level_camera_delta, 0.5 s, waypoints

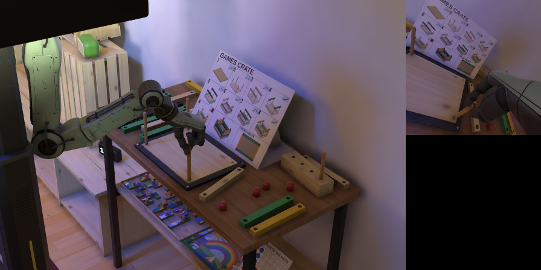R -42 1146 1799, 1 100 0, 93 -1 36, 0, tips 9 47 148, 31 62 150, 8 54 84, -13 50 74. Base. Camera 1289, 0 52 85, 100 0 0

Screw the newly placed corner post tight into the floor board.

R500501500501500501500t510504498i494497498m500500498r500500499 B500500500
